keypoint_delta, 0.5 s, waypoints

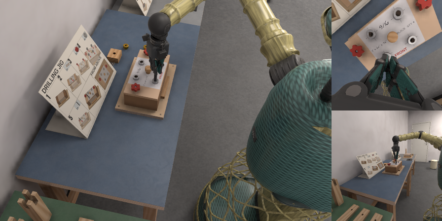R 26 920 941, 0 100 0, 88 0 47, 8. Base. Camera 1115, 6 79 61, 100 -7 0

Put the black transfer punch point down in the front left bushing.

R500503499465500482536500520 B500500500
